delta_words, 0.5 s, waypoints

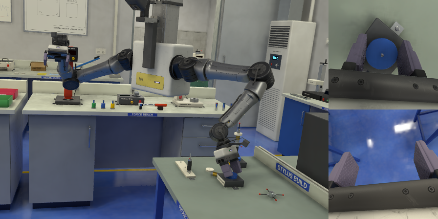R -527 180 1771, 13 57 -81, -98 -4 -18, 94. L 325 535 1369, 37 84 -39, -73 0 -69, 52. Base. Camera 1384, 2 21 98, 100 -8 0

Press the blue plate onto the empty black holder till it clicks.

R right 0 L right 1 near 1 open 14 B500500500
